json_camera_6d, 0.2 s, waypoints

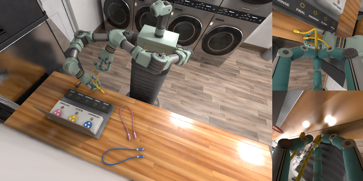R -313 -27 974, 56 56 61, 0 -74 67, 23, tips 0 -20 146, 17 10 146, -17 10 147. L -246 -144 821, -55 67 50, -64 4 -76, 4, tips 0 9 133, 9 -5 134, -8 -6 133. Base. Camera 866, 8 -53 -85
{"right": {"position": [-0.313, -0.027, 0.974], "rotation": [-0.828, 0.375, 0.416, 0.003, -0.740, 0.672], "gripper": 0.023, "thumb": [0.000, -0.020, 0.146], "index": [0.017, 0.010, 0.146], "middle": [-0.017, 0.010, 0.147]}, "left": {"position": [-0.246, -0.144, 0.821], "rotation": [0.535, 0.740, -0.409, -0.643, 0.042, -0.765], "gripper": 0.004, "thumb": [0.000, 0.009, 0.133], "index": [0.009, -0.005, 0.134], "middle": [-0.008, -0.006, 0.133]}, "base": [0.000, 0.000, 0.000]}

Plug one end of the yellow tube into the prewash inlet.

{"right": {"position": [-0.312, -0.026, 0.974], "rotation": [-0.828, 0.375, 0.416, 0.003, -0.740, 0.673], "gripper": 0.025, "thumb": [0.000, -0.020, 0.146], "index": [0.017, 0.010, 0.146], "middle": [-0.018, 0.010, 0.147]}, "left": {"position": [-0.246, -0.144, 0.821], "rotation": [0.534, 0.740, -0.410, -0.644, 0.041, -0.764], "gripper": 0.000, "thumb": [0.000, -0.001, 0.126], "index": [-0.003, 0.002, 0.124], "middle": [0.003, 0.002, 0.124]}, "base": [0.000, 0.000, 0.000]}
